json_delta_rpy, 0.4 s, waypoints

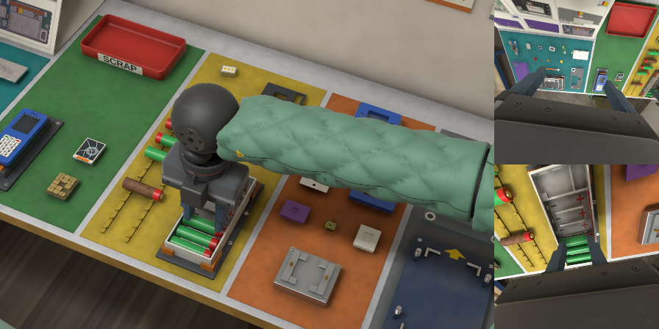R 556 94 43, 0 0 -100, 13 -99 0, 39. L 676 605 303, 0 0 -100, 0 -100 0, 110. Camera 6 -255 932, 57 30 -76, 51 -86 5

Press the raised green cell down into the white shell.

{"right": {"position": {"x": -0.2, "y": 0.2, "z": -10.7}, "rotation": {"roll": 0.0, "pitch": 0.1, "yaw": 0.0}}, "left": {"position": {"x": 0.2, "y": 0.2, "z": -0.4}, "rotation": {"roll": -0.1, "pitch": 0.0, "yaw": 0.0}}}
